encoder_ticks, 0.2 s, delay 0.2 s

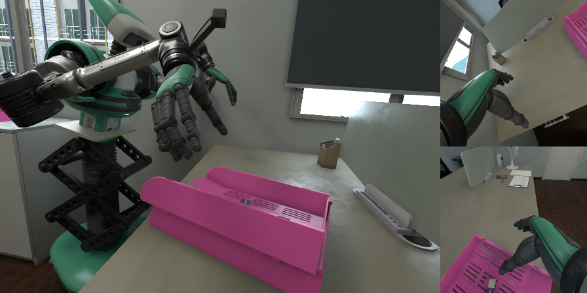R joints 62 63 -27 94 26 -99 117, 602 -530 222, 58 -6 -82, -19 -98 -6, 96, tips 15 -12 123, 21 106 124, 4 106 125, -13 107 122, -28 104 102. L joints 97 29 -63 112 57 -106 70, 512 32 258, 0 0 -100, -100 0 0, 96, tips 15 12 123, 21 -106 124, 4 -106 125, -13 -107 122, -28 -104 102. Torso joints 166. Camera 671 -852 287, -15 96 -24, 98 17 7
2752,2764,1736,3116,2346,920,3378,96,15,-12,123,21,106,124,4,106,125,-13,107,122,-28,104,102,3157,2372,1337,3322,2691,844,2839,96,15,12,123,21,-106,124,4,-106,125,-13,-107,122,-28,-104,102,166

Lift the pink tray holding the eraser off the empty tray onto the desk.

2741,2747,1727,3086,2327,949,3390,89,15,-3,124,21,96,125,4,97,125,-13,97,122,-28,98,106,3157,2372,1337,3321,2691,844,2839,96,15,12,123,21,-106,124,4,-106,125,-13,-107,122,-28,-104,102,166
